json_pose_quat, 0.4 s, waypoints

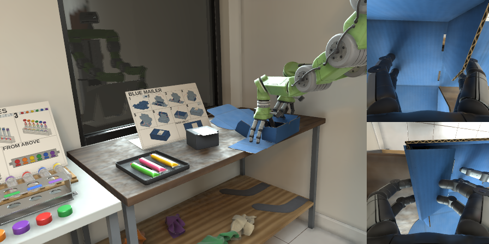R 591 -182 61, 8 17 -98, -9 98 16, 45, tips 19 -34 132, 18 27 127, -18 25 129, -18 -32 132. L 578 6 14, 2 0 -100, -10 99 0, 126, tips 19 76 145, 18 -75 146, -18 -74 147, -18 75 146. Base. Camera -193 1085 426, 77 -59 -24, -62 -78 -7
{"right": {"position": [0.591, -0.182, 0.061], "rotation": [0.042, -0.040, 0.995, 0.084], "gripper": 0.045, "thumb": [0.019, -0.034, 0.132], "index": [0.018, 0.027, 0.127], "middle": [-0.018, 0.025, 0.129], "ring": [-0.018, -0.032, 0.132]}, "left": {"position": [0.578, 0.006, 0.014], "rotation": [0.009, -0.051, 0.999, -0.002], "gripper": 0.126, "thumb": [0.019, 0.076, 0.145], "index": [0.018, -0.075, 0.146], "middle": [-0.018, -0.074, 0.147], "ring": [-0.018, 0.075, 0.146]}, "base": [0.000, 0.000, 0.000]}

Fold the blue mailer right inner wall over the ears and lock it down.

{"right": {"position": [0.601, -0.211, 0.091], "rotation": [0.028, -0.055, 0.983, 0.174], "gripper": 0.049, "thumb": [0.019, -0.037, 0.135], "index": [0.018, 0.030, 0.129], "middle": [-0.018, 0.028, 0.129], "ring": [-0.018, -0.035, 0.136]}, "left": {"position": [0.571, 0.008, -0.007], "rotation": [0.003, -0.051, 0.999, -0.002], "gripper": 0.120, "thumb": [0.018, 0.070, 0.148], "index": [0.018, -0.074, 0.147], "middle": [-0.018, -0.074, 0.146], "ring": [-0.018, 0.072, 0.147]}}
